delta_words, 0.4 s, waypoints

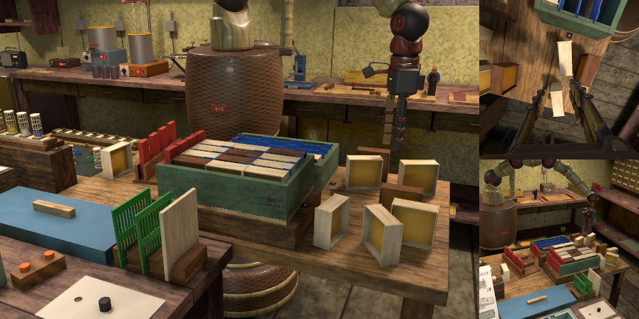R 377 333 1018, -1 100 0, 11 0 99, 47. Base. Camera 1211, -1 35 94, 100 2 0

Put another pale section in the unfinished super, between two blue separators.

R right 56 down 16 near 15 ccw 3
